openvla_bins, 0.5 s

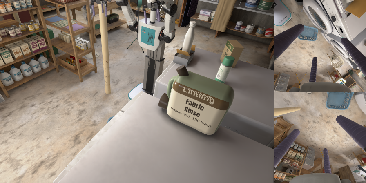R -341 -731 1665, -5 75 65, 81 41 -42, 116. L 140 -571 1423, 18 88 43, 50 30 -81, 116. Camera 2111, 5 -76 -65

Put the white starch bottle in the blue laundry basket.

128 128 128 128 128 128 255 176 111 107 98 190 137 255
